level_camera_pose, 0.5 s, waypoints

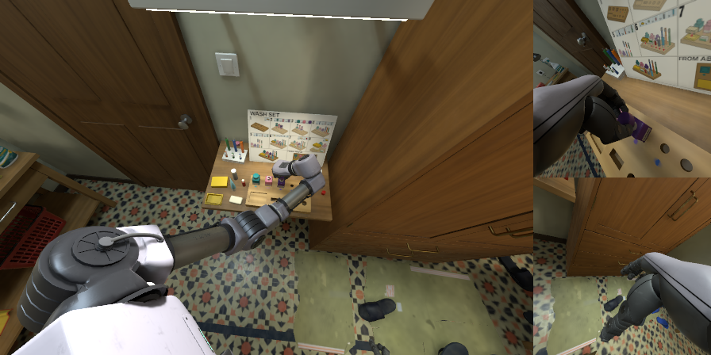R 310 772 -224, 0 100 0, 71 0 70, 96, tips 15 -12 123, 26 105 124, 5 106 125, -16 106 122, -40 102 103. L 75 736 439, -1 100 0, 81 1 -58, 20, tips 15 -27 124, 22 -63 125, 5 -62 126, -12 -42 56, -28 -39 51. Base. Head 45 60. Camera 856, 0 87 50, 100 0 0
R578693194500600500571500570096t500500500i500500500m500500500r500500500l500500500 L519684360499600500581501442020t500500500i500500500m500500500r500500500l500500500 B500500500 E500500

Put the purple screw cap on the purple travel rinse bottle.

R578693194501600500572499569096 L519685359499600500581501442007t502483496i499509498m500509497r500500501
